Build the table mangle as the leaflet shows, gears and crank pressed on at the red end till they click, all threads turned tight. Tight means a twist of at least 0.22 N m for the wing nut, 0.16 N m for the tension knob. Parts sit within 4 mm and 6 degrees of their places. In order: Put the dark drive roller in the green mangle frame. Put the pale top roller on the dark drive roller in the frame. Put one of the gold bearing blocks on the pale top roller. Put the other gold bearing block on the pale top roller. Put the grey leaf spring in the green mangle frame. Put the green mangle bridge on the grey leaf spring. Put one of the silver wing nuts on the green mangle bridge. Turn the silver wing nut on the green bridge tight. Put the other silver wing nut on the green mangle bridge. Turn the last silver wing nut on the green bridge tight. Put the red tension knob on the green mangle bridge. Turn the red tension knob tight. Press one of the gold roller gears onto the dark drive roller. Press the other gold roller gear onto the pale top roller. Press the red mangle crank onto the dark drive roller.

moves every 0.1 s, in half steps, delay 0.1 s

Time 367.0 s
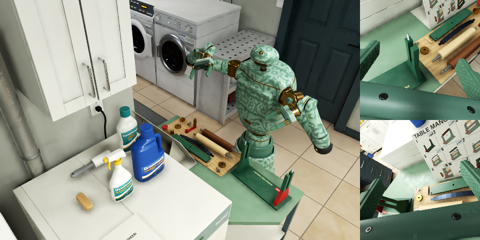C538 R529720632467540414424543549110e522741732 L618743551415552491501518598110e699777546

hold
R502492501 L502494501e511490504
R503478503e503486497 L503478503e529466509
R505460504499500502500e507472498 L503460503499500502500e538444512
R505448504e508462496 L503448503e537430509
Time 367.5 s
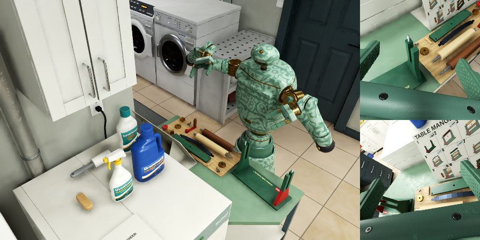C538 R529716632467540414424543549110e522739732 L618740552415552492501518598110e702774547

R501446503e508458494 L504446501e532428506
R498452499e508462496 L500452500e524436505
R498458499e509464499 L500458500e519444508
R500460500e508464500 L500460500e519446508
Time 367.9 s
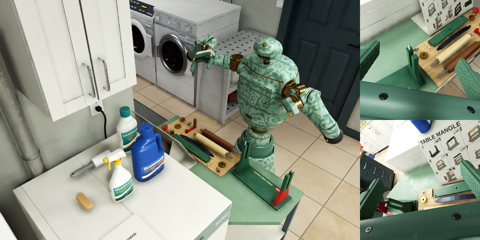C538 R529706633467540414424543549110e523731731 L618730552415551492501518598110e709760548

R500468500e508470502 L500468500500500500500e518452510
R499486497501500498500e507482504 L498484499e514470510
hold
R498502499
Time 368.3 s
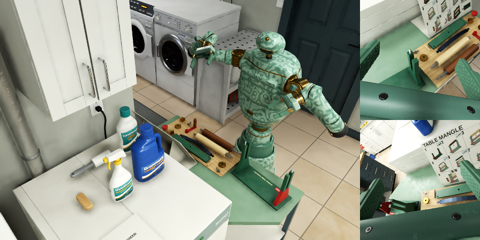C538 R529701632468540414424543549110e525725731 L618724552415551492501518598110e712750550

L500500500
hold
hold
B502496501
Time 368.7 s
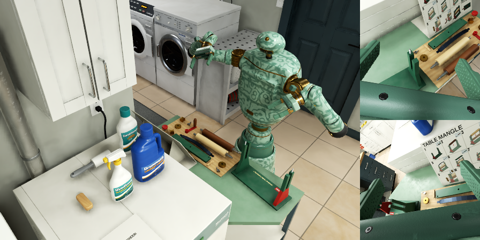C538 R529701632467540414424543549110e525725731 L618725551415551492501518598110e712751550

B505487504
B509476507
B514466510
B518457512
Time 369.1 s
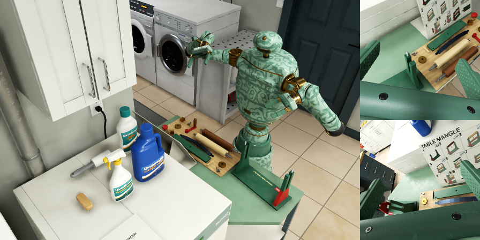C538 R521701635469540414424543548110e516725734 L612725556415551490500518598110e706751557

B521449514
B524443516
B526438518
B527436518
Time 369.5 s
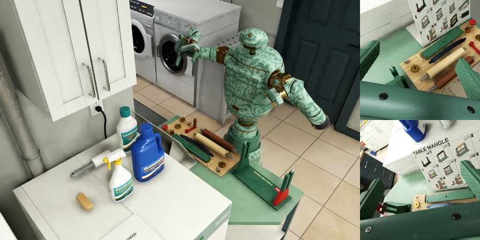C538 R504701641472540413422543545110e499725739 L598725565415551487496518598110e695751567

B527437518
B526439518
B524443516
B521449514
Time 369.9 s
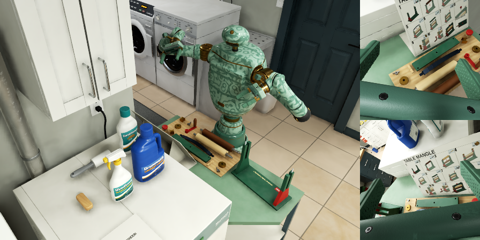C538 R481701647477540411420543541110e471725744 L579725576416551482491518598110e675751584

B517457512
B514467510
B509477507
B505488503
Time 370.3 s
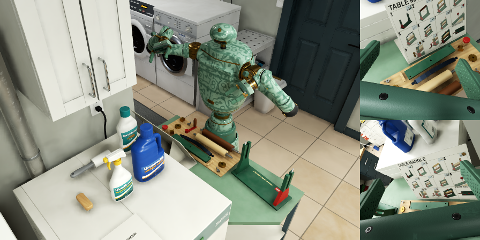C538 R466701651480540411418544538110e449725748 L566725583417552479487519597110e660751596

hold
hold
hold
hold
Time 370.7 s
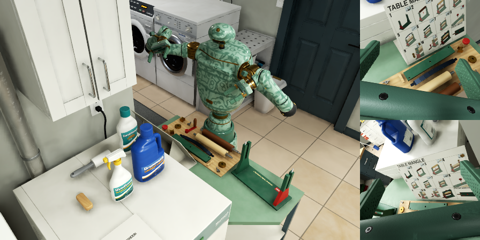C538 R466701651480540411418543538110e448725748 L566725584417551479487518597110e659751596

R495512509499496496500 L497514501499504496460
R495526517499490491500 L498532499497510491460
R489550530497480482500 L494556498495516482460
R483566541495474475500 L492576500493522475484
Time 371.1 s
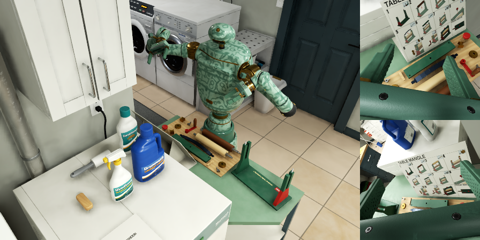C538 R464706654489540409419549531110e449731756 L565731583419557484495521598062e660751597

R481572547494476473500e542540614 L491586501494524473500
R485570548493478475500 L492586504493524475500
R488566545494482479500 L495582503493524475500
R489554536494488486500 L496566505494518479500
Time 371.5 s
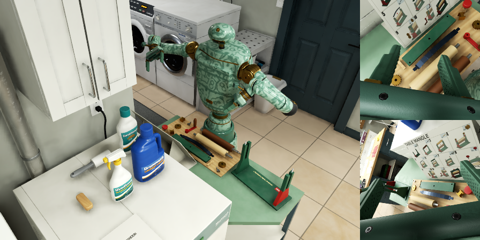C538 R461721663511536407425564516110e459735778 L563749584429570494516525596055e662750598

R491542529497494491500e535474557 L496550507497514484500
R497536524500496494500e523496532 L498542508497510489500
R497536522502496494500e516532515 L498540508497510489500
R495534524e515560505 L498540508497510489500
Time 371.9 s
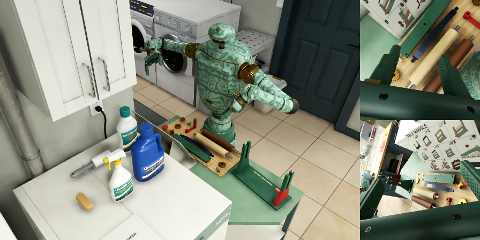C538 R459729669516533407428568512110e465735786 L562759585436577498527525593055e662746597

R494536527499498496500e520576502 L497542510496510486500
R494550540501502496500e536586507 L497558518495516484500
R489568555504506499500e555588519 L498578527494520479500e489466482
R486580567509508505500 L499592535493524475500e475500480
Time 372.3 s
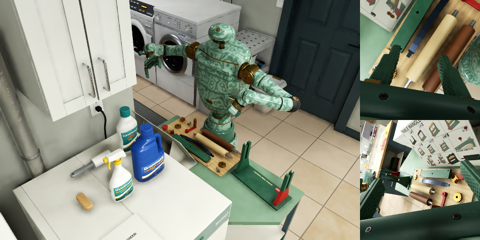C538 R457739677515534407429569513110e472753789 L561772588446584502540524588055e661740595

R482590578512512508500 L505602545492528470500e460536479
R480596586517514512500 L507606552493530469500e451558483
R477600593521516513500 L510606555493528469500
R475598595524516516500 L510596549493524475500
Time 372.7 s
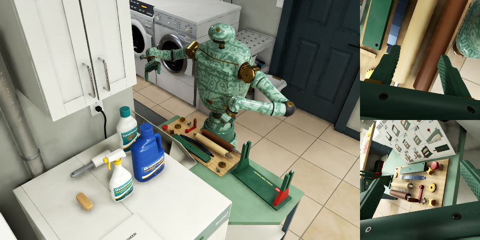C538 R453758694503543410426562527110e491764797 L562794598466594506561517577055e652750591

R475598595528516519500 L507582538493518481500
R476596597529516522500 L507562525496510486500
R477594600530520524500 L505540512498504493500
R479592602528524525500 L503522505
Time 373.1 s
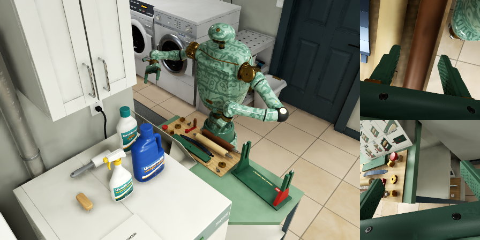C538 R447778714484559420423543547110e509765804 L563807604476597505570513571055e648758592

R483590603525530527500 L502510501
R484586606523534528500
R487584609521536527500
R488580605521534525500 L500498500
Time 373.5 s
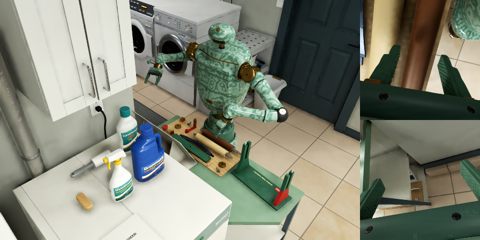C538 R444794734460564435429522566110e526766805 L563809604476597505570513571055e648758592

R489572595521532521500
R493558577518526516500
R495542555513518512500
R496526532508512507500
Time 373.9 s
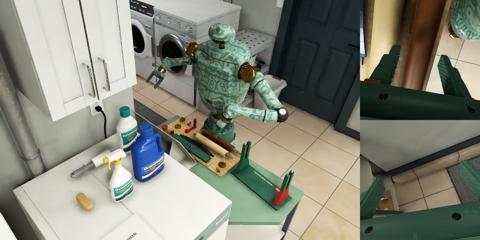C538 R442808753438564455443502582110e546771799 L563809604476597505569513571055e648758592

R498512512
R499504502
hold
R500500500
L500502500
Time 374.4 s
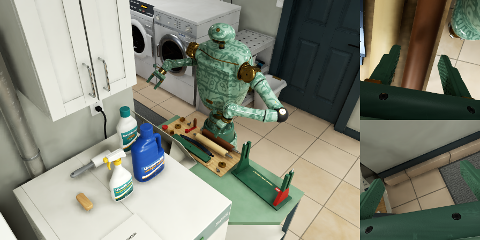C538 R442810755436564458445500584110e547771798 L563809604476597505569513571055e648758592

L500508500
L498518499
L498528499
L498534499
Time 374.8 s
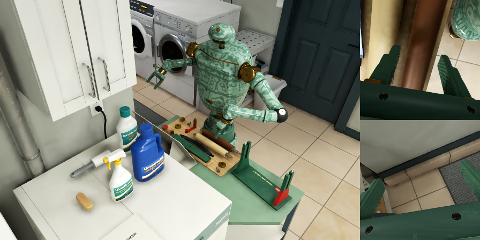C538 R442810755436564458445500584110e547771798 L563812603476597505570513571055e648760593

L498536499
L496534499
L498532499
L497526501
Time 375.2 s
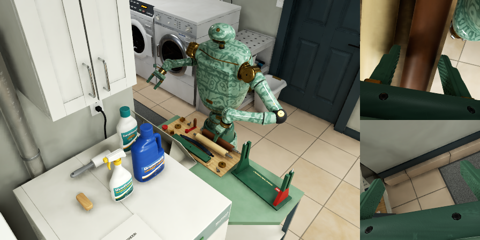C538 R442810755436564458445500583110e547771798 L562820603476597506570513571055e647763594

L500518500
L498510499
hold
hold
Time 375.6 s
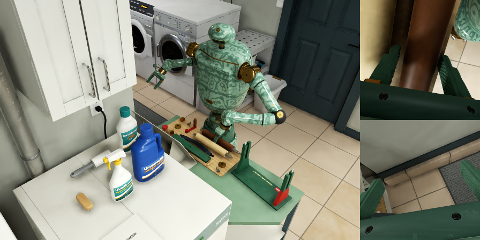C538 R442810755436564458445500583110e547771798 L562822603476597505570513571055e647764595

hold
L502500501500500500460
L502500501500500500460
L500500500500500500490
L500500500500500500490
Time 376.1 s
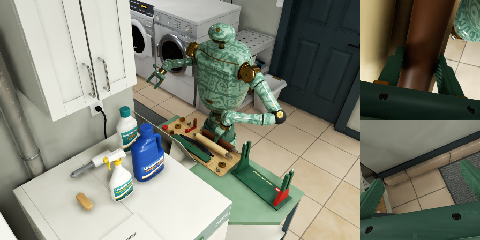C538 R442810755436564458445500583110e547771798 L562822603476597505569513571043e647764595

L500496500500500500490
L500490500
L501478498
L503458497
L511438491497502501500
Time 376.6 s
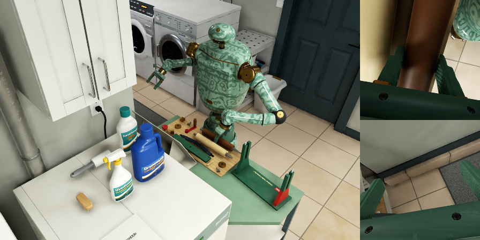C538 R442810755436564458445500583110e547772798 L562818603476597505569513571045e647762594

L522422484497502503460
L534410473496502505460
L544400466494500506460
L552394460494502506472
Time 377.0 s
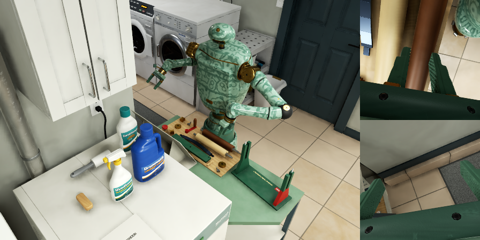C538 R442810755436564458445500583110e547772798 L568800598473596502570518569001e656745592

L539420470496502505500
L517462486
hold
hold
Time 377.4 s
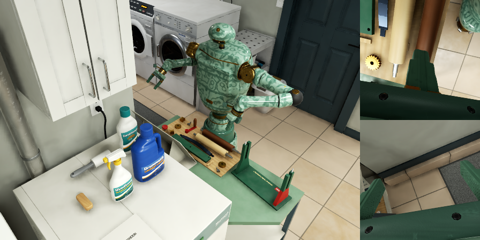C538 R442810755436564458445500584110e547771798 L573790594471596501570521568000e661729593

hold
L493510502499500496540
L484524503499498491540
L476544511499498483540
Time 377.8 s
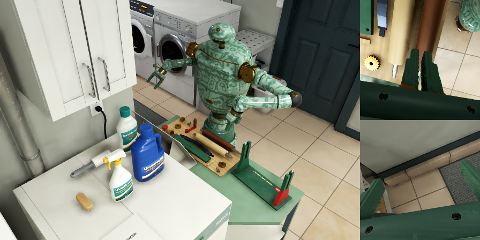C538 R442810755436564458445500584110e547771798 L572792594473596500570519569036e659737592

L468556522499496475517
L465562533499496470500
L465560537498496472500e402568480
L473546532498498479500e422534482
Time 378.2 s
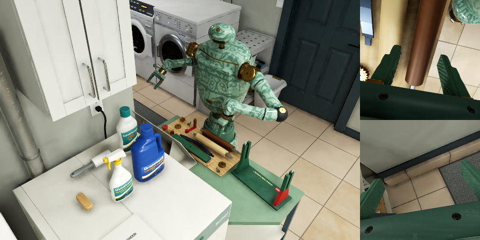C538 R442810755436564458445500583110e547771798 L566803599489599500571507570053e646755589

L483530520498498485500e447510483
L495514509
L499504504499500497500
hold
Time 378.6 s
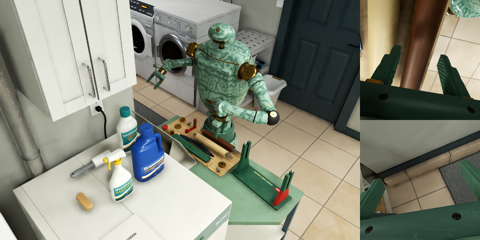C538 R442810755436564458445500584110e547772798 L563809603499600499570501571053e634759586

L500500500
hold
L500506500
L500514500502500501500e502498501
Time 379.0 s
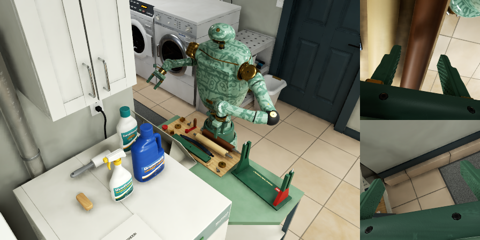C538 R442810755436564458445500584110e547772798 L563809603499600499570502571053e634759586

L500524500e503496499
L500530500
L500534500
L499536502
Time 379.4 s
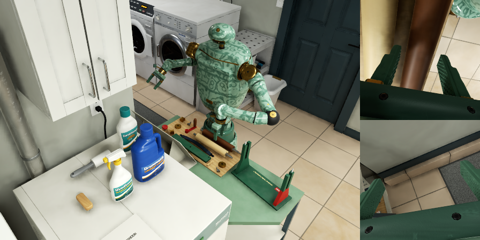C538 R442810755436564458445500584110e547772798 L563815603499600500570501571053e634760586

L499532502
L502528501
L500520500
L500514500
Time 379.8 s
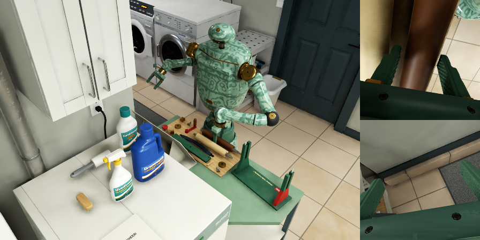C538 R442810755436564458445500583110e547772798 L563821603499600500570501571053e634762588

hold
hold
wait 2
L500500500500500500460
L500500500500500500460
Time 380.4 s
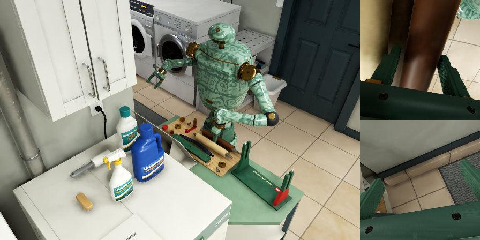C538 R442810755436564458445500583110e547772798 L563822603499600500570501571053e634763588

L500500500500500500460
L500498500500500500490
L500498500500500500490
L500492500500500500490
L501482498
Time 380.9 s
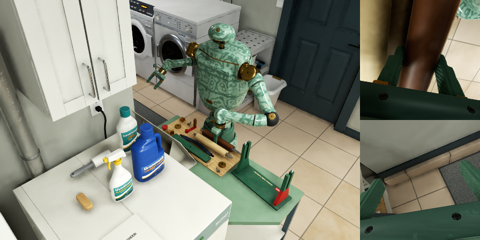C538 R442810755436564458445500583110e547772798 L563822603499600500570501571043e634763588

L503462497
L506446494499500502500
L515424484496502505500
L527408473494502506500
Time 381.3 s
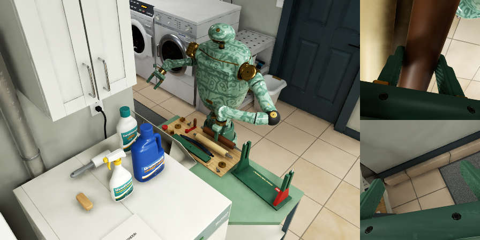C538 R442810755436564458445500583110e547772798 L564812601497600499571503571043e637757586

L538398464491500508500
L545394457491500508500
L548390452491502510500
L550390448491502510500
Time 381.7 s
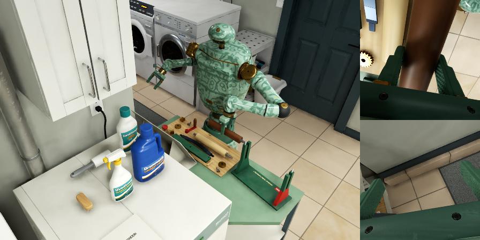C538 R442810755436564458445500583110e547772798 L573791593491599493571512569043e650740586

L550390448491502510500
L550390448488502511500
L555400446488502511500
L561414444488502513500
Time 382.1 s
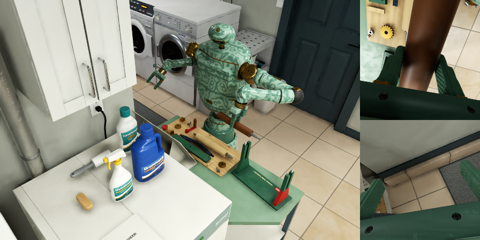C538 R442810755436564458445500583110e547772798 L582771583483598487571521567043e661725593

L566436435485502516500
L570458423481502519500
L570478411481502521500
L566490397481502521500
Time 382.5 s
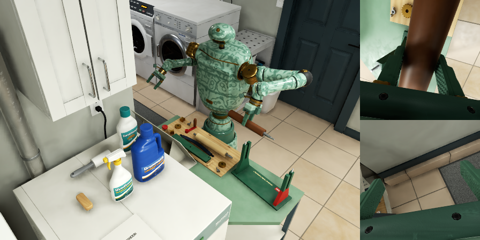C538 R442810755436564458445500583110e547772798 L597760567469592476569539561043e677707615

L556494386480502519500e516514522
L544494380480502517500e504528493
L534494377482502517500
L528496375482502517500
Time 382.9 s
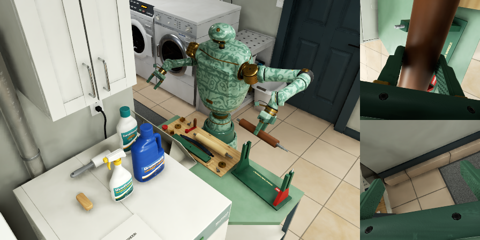C538 R442810755436564458445500583110e547771798 L606759545458584467564554554043e679709617

L525498380482502517500
L521504391485502516500
L517510413488502511500
L511516438491500508500
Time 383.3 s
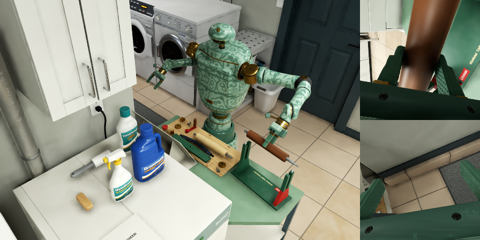C538 R442810755436564458445500583110e546771798 L612761519446574459558568546043e674717607

L504516466494500505500
L500514487
hold
hold
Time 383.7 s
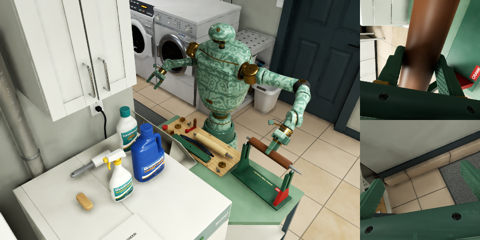C538 R442810755436564458445500583110e547771798 L613764514445572457556570545043e672719604

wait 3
L499496502
hold
L499496504497500501500
hold
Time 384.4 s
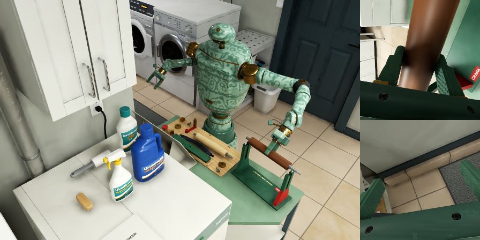C538 R442810755436564458445500583110e547771798 L613764515445572457556570544043e672719604

hold
hold
L499500502
L499506502502502501500
L499514502
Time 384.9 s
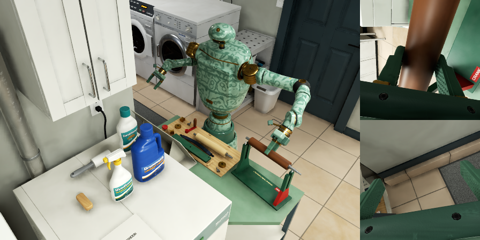C538 R442810755436564458445500583110e547771798 L612765515445571457556570544043e672719604

L501516503
L501514503
L501508503
L499502502501500503500
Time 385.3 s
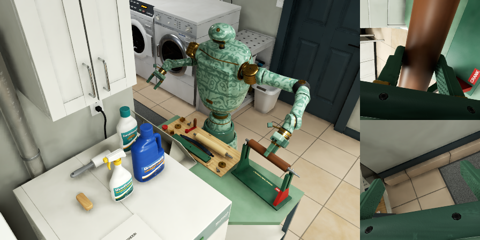C538 R442810755436564458445500583110e547771798 L612769515444572458556570544043e672720604

hold
L501494503500500500500
hold
hold
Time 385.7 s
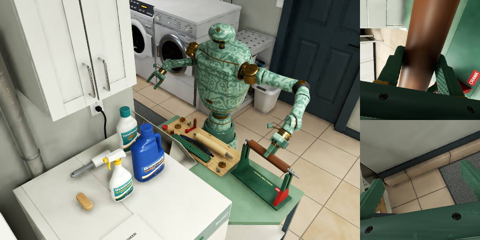C538 R442810755436564458445500583110e547771798 L612769515444572459556570545043e672720604

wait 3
L499496502
L499498502
L499502502
L501504503
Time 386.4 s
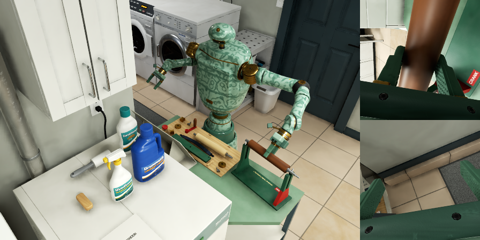C538 R442810755436564458445500583110e547771798 L612770515444572459556570545043e672720604

L501506503
L501506503
L499508502
L499506502
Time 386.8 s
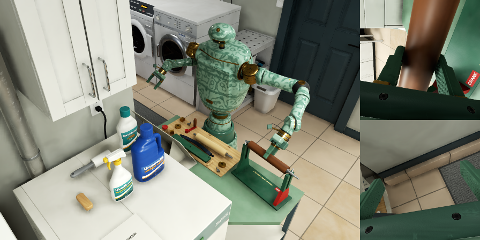C538 R442810755436564458445500583110e547771798 L612772515444572459556570545043e672720603

L501502503
L501498503
hold
hold
L501504503
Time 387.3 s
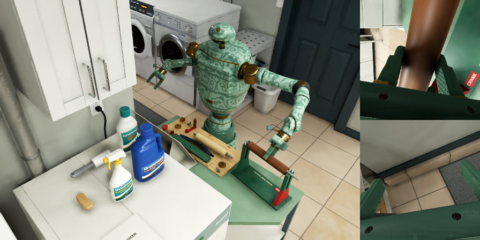C538 R442810755436564458445500583110e547771798 L612773515444572458556570545043e672720603

L501514503
L501528503
L500538500
L499548502
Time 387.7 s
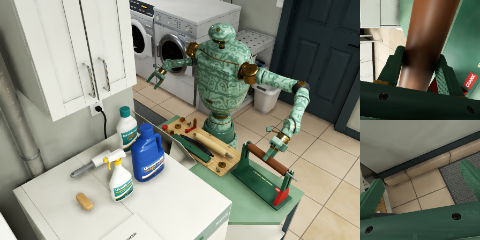C538 R442810755436564458445500583110e547771798 L612777515444572458556570545043e671721603

L501550503
L501552503
L501552503
L501550503
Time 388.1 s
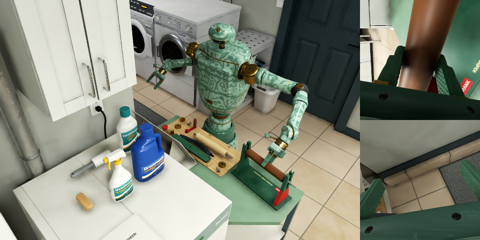C538 R442810755436564458445500583110e547771798 L612788515444572459556570545043e669723600

L501544503
L502534501
L501524503
L501512503
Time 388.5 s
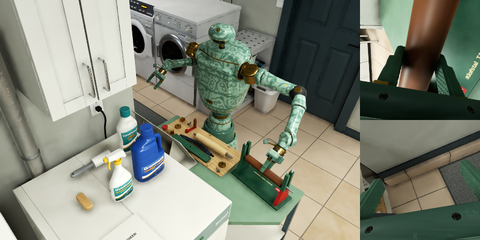C538 R442810755436564458445500583110e547771798 L612798515444572459556570545043e667726598

L501504503
L499502502499500502500
hold
hold
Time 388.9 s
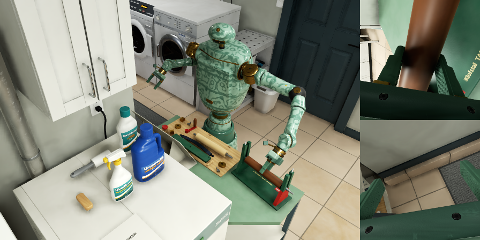C538 R442810755436564458445500583110e547771798 L612800515443571458555571544043e666726597

hold
L500496500500500500500
hold
hold
